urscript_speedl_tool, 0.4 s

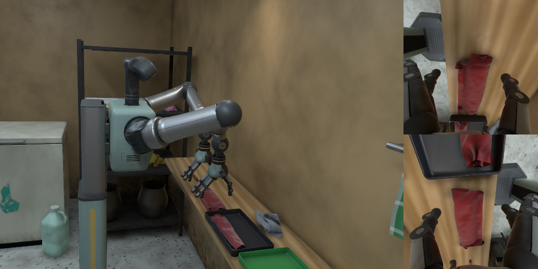R 102 608 1445, 0 100 0, -95 0 -31, 119, tips 0 -69 145, 23 99 133, 0 67 147, -23 103 129. L 42 609 1644, 1 100 0, 95 0 30, 119, tips 0 70 146, 23 -100 132, 0 -67 148, -23 -99 132. Base. Camera 691, 1 23 97, 100 -6 0

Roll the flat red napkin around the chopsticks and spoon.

speedl(in_tool([0.005, -0.017, 0.009, 0.00, 0.00, 0.00]), a=5) # right
rq_move(37) # right
set_thumb([0.000, 0.013, 0.001]) # right
set_index([0.000, 0.000, 0.000]) # right
set_middle([0.000, -0.015, 0.001]) # right
set_ring([0.000, 0.000, 0.000]) # right
speedl(in_tool([0.007, 0.017, 0.009, 0.00, 0.00, 0.00]), a=5) # left
rq_move(29) # left
set_thumb([0.000, -0.009, -0.002]) # left
set_index([0.000, -0.002, -0.002]) # left
set_middle([0.000, 0.009, -0.004]) # left
set_ring([0.000, -0.003, -0.001]) # left
set_base([0.000, 0.000, 0.000])
